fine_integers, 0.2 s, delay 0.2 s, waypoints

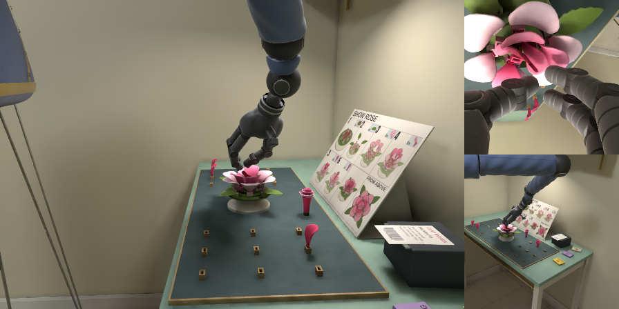R 713 -121 952, -18 54 -82, -98 -4 19, 5, tips 0 -15 177, 15 13 178, -15 13 178. Base. Camera 435 -926 1174, 28 93 -23, 96 -29 -2
71340,-12135,95151,-19405,19762,7778,512,0,-1478,17686,1517,1267,17770,-1517,1301,17804,0,0,0

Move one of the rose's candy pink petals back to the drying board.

71409,-11917,94643,-20229,19074,8160,546,0,-1484,17685,1517,1274,17766,-1517,1346,17810,-3,-4,-2
